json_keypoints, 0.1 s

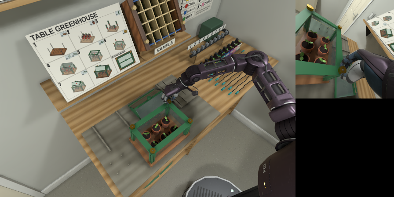R 547 -263 172, 0 0 -100, 87 49 0, 14, tips 6 26 103, 22 50 105, 6 54 105, -9 36 47, -18 35 43. Base. Camera 470 301 926, 20 -57 -80, -94 -35 2
{"arm": {"points": [547.2, -262.5, 292.4, 532.9, -271.0, 172.4, 562.1, -254.6, 172.4], "thumb": [6.1, 26.0, 103.4], "index": [21.7, 50.4, 105.0], "middle": [5.6, 53.8, 104.8], "ring": [-8.7, 36.0, 46.9], "little": [-18.3, 34.9, 42.6]}, "base": [0.0, 0.0, 0.000]}

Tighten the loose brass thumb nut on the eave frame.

{"arm": {"points": [547.0, -262.2, 293.6, 538.9, -267.0, 173.6, 557.2, -258.3, 173.7], "thumb": [24.7, 55.8, 89.4], "index": [16.5, 34.4, 98.0], "middle": [4.5, 38.3, 97.8], "ring": [-9.0, 35.4, 46.6], "little": [-18.0, 34.9, 42.6]}, "base": [0.2, 0.0, 0.000]}
